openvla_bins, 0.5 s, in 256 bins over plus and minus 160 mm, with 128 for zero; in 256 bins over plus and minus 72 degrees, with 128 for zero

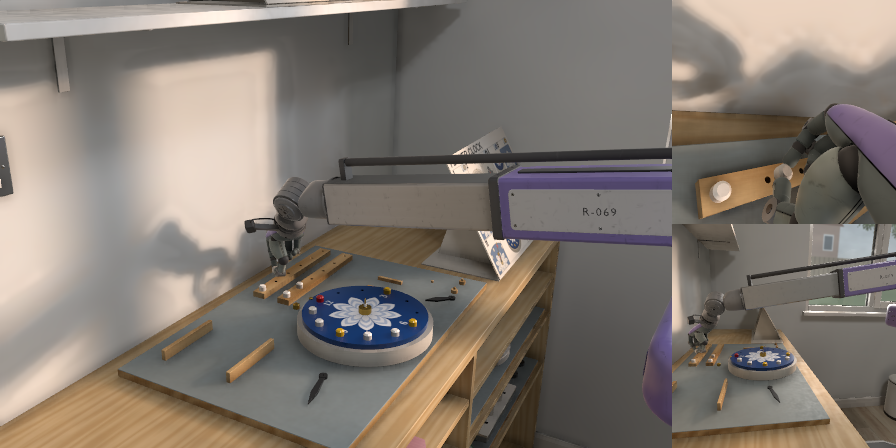R -125 105 1471, -1 94 34, -28 -33 90, 0, tips 17 34 104, 19 61 104, 7 34 82, -8 30 74, -18 32 66. Base. Camera 650, 1 -94 -34

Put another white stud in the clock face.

187 115 78 128 87 114 0 128 128 128 128 128 128 128 128 128 128 128 128 128 128 128 128 128 128
